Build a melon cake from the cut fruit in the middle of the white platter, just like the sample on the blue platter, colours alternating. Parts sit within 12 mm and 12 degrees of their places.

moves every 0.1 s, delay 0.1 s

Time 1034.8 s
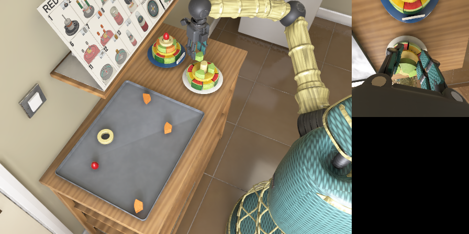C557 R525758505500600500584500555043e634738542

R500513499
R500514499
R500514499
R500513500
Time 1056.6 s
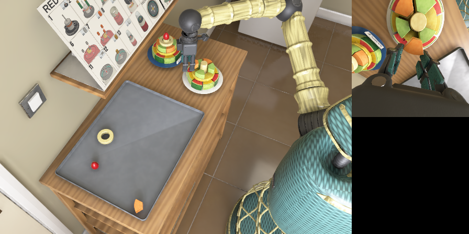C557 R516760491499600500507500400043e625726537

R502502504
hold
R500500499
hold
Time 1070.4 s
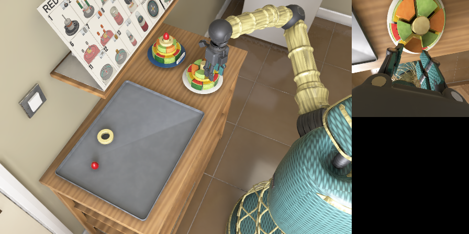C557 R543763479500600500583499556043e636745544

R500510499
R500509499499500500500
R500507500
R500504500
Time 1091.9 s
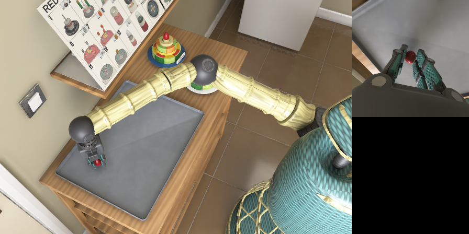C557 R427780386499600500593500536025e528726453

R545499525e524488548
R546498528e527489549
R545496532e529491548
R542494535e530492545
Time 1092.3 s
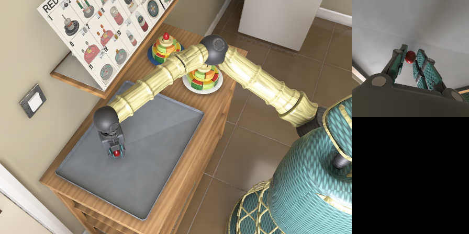C557 R446779396498600500593501536025e539720473

R540492537e531494543
R539490538e533495541
R539490539e534497539
R537490539e535497537
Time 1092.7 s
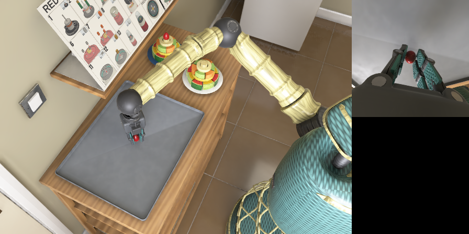C557 R464776411498600500593502536025e554717492

R535489540e536499536
R535488540e537501535
R535488541e537503533
R534488541501501499500e538504532
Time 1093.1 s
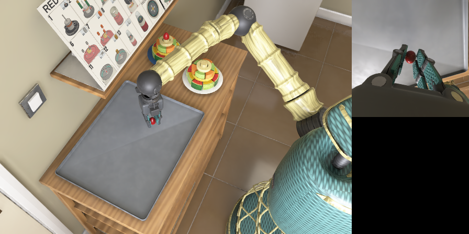C557 R480771428499600500593501536025e571717508

R533488541e540505530
R533487542e541506528
R533487542e541508527
R533487542e541510526
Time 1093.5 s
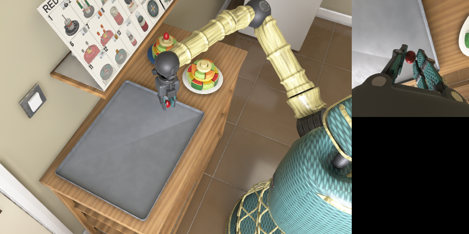C557 R495766445498600500593501536025e589719521

R533487542500500499500e541512524
R533487542e541513522
R533486542e541514520
R533487542e540515518
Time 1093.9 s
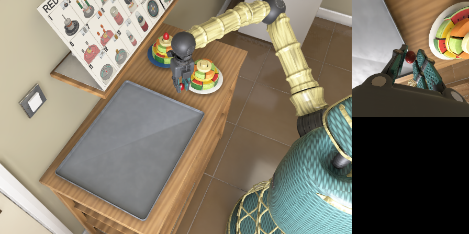C557 R509760463498600500593501535025e607724532

R533487542e539518517
R531488540
R528489536
R524493531
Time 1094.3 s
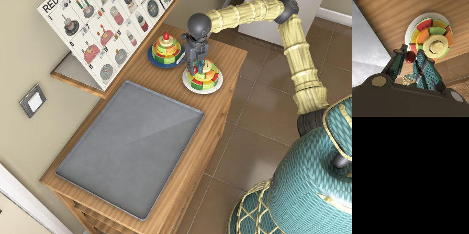C557 R524755481498600500593501536025e625732539

R519497524
R514501517
R507504509500501499500
R503504504
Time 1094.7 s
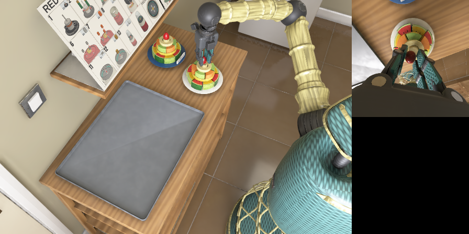C557 R533754492499600500593501535025e635737542

hold
hold
hold
hold
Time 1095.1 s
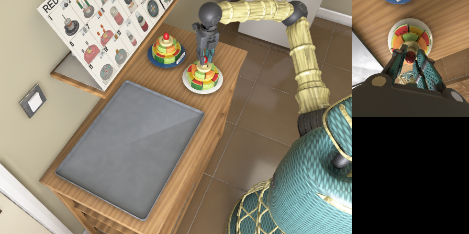C557 R534755493499600500594501535025e636738542

hold
R500500499
R500502498
R500504498
R500505499
R500505500
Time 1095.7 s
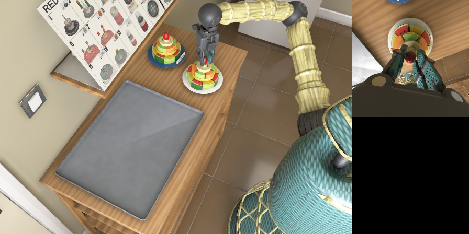C557 R534756493500600500594500535025e636739542

R500505500500500499500
R500505499
R500499499500500500500
hold
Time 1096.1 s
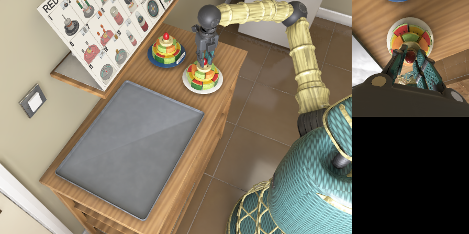C557 R533758493500600500594500535025e636739542

hold
R500500499
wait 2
R500500499500500500540
R500500499500500500540
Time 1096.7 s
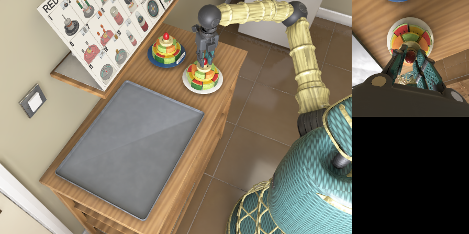C557 R534757493500600500594500535025e636739542

R500499500501500500540
R500499500501500500540
hold
hold
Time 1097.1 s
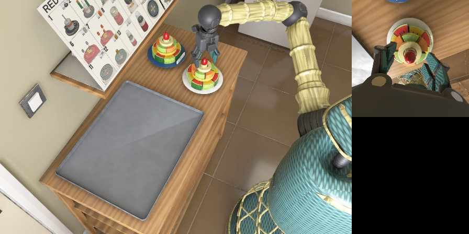C557 R534757493500600501594500535080e636739542

hold
R500496499
R500492499
R500483499
R500474499e500481494
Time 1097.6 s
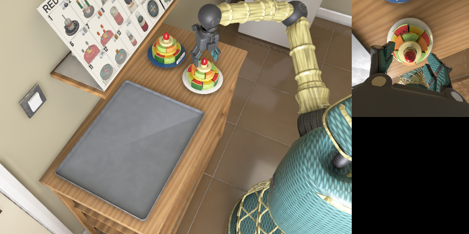C557 R534756493500600501594500535079e636738542

R500467498e503471491
R501463498e503471490
R502466498e500479492
R503474498
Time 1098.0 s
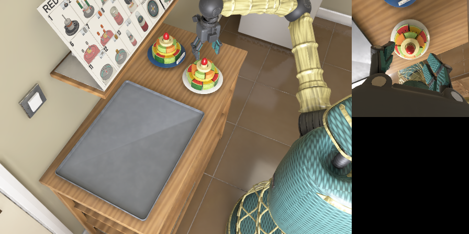C557 R534742492500600501594500535079e636728539

R504485497
R506496496
R505504496
R503507498
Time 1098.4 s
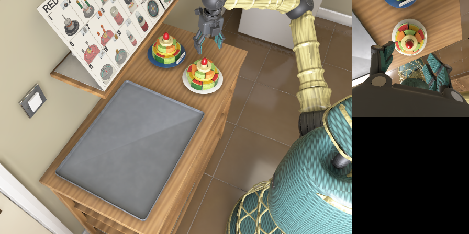C557 R535735491500600501594500535079e637725537

R501505499
hold
hold
hold
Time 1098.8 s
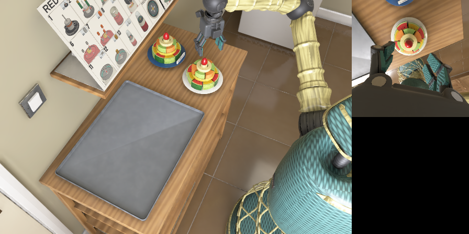C557 R536737491500600501594500535079e637726538

hold
hold
hold
hold
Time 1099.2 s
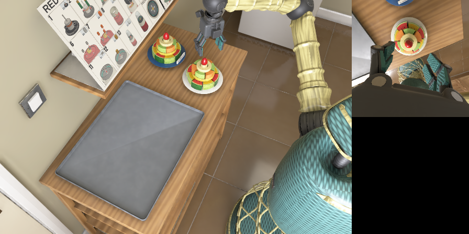C557 R536737491500600501594500535079e637726538

hold
hold
hold
hold
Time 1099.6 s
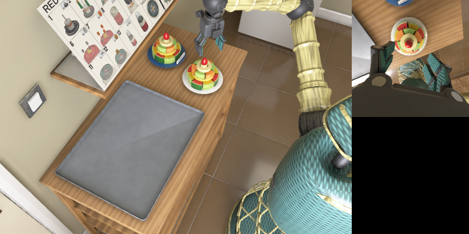C557 R536737491500600501594500535079e637726538

done
